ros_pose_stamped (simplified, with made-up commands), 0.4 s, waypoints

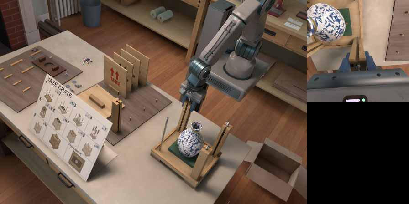R 25 -451 220, -1 0 -100, -100 0 1, 34. Base. Camera 380 -1308 1095, -39 61 -70, 76 63 13
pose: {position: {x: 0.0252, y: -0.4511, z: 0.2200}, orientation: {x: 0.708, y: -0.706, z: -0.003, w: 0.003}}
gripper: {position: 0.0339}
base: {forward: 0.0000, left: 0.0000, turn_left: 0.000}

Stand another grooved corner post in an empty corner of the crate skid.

pose: {position: {x: 0.0248, y: -0.4506, z: 0.2199}, orientation: {x: 0.707, y: -0.707, z: -0.004, w: 0.002}}
gripper: {position: 0.0597}
base: {forward: -0.0001, left: 0.0000, turn_left: -0.001}
